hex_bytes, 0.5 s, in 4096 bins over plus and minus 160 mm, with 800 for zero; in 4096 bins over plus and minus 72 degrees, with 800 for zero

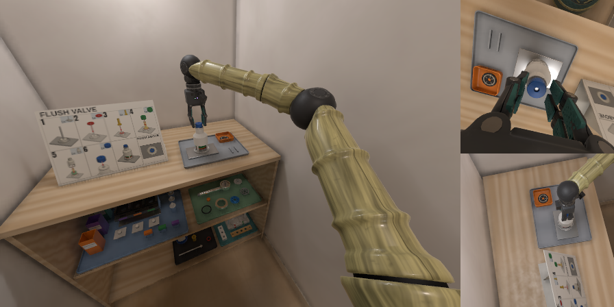R -156 276 708, 0 100 1, -92 0 -39, 43. Base. Camera 451, 0 54 84, 100 0 0

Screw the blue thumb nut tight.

7FB801802800800806CBA800800800
